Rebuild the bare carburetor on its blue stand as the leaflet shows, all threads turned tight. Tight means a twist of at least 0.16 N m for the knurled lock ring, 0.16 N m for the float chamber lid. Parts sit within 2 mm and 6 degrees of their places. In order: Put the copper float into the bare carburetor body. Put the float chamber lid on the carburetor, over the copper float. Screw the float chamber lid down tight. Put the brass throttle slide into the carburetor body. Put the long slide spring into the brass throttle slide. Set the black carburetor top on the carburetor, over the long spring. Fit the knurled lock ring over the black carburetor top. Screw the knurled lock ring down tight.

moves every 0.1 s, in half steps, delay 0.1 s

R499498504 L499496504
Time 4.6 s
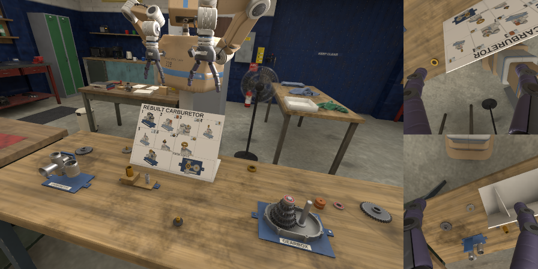C526 R440546509500600500578500437126t500426646i500574647e406465552 L505539442500600500422500563126t500575646i500426647e552460470

R499496504
Re506506503 Le495506503
Re509512507 Le495512507
Re511516510 Le492516511
Re511514508 Le493516509
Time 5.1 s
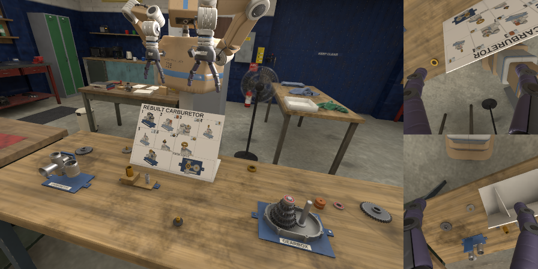C526 R440546509500600500578500437126t500426646i500574647e407466553 L505539442500600500422500563126t500575646i500426647e552462471

R499500504
Re506506501 Le494506501
R499498504
hold
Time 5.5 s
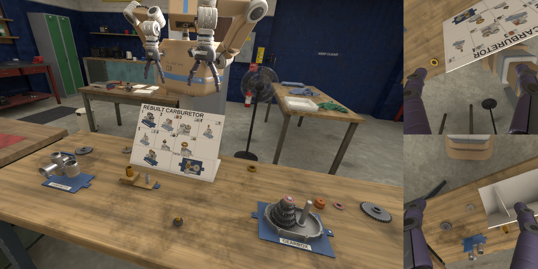C526 R440546509500600500578500437126t500426646i500574647e408468554 L505539442500600500422500563126t500575646i500426647e551464472

hold
hold
B500502502
B501508511
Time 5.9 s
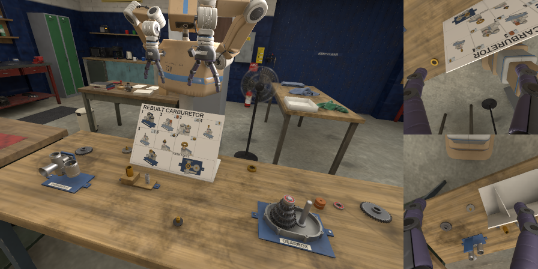C526 R440546509500600500578500437126t500426646i500574647e408468555 L505539442500600500422500563126t500575646i500426647e551464472

B502517523
B502527537
B502536548
B503543558
